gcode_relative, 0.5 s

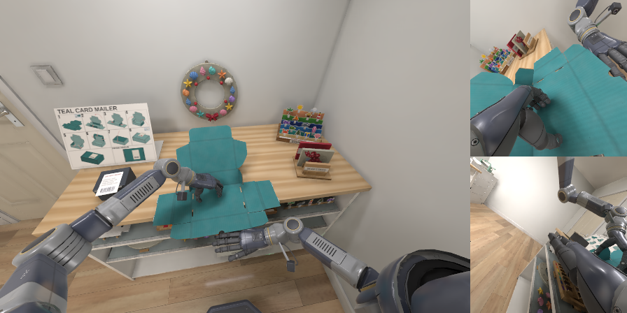R 331 -53 740, 3 53 -85, 6 85 53, 29, tips 55 104 74, 27 144 97, 5 153 102, -18 145 97, -40 123 85. L 528 33 837, 0 -2 -100, -20 98 -2, 66, tips 15 -6 124, 21 -87 125, 4 -87 125, -13 -88 122, -27 -86 110. Base. Camera 113 -14 1431, 74 -11 -67, -15 -99 0

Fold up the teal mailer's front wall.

T1 G91 G1 X26.3 Y-7.5 Z62.9 A-7.1 B0.5 C0.0 S29.1
T2 G91 G1 X0.0 Y0.0 Z0.0 A0.0 B0.0 C0.0 S61.8
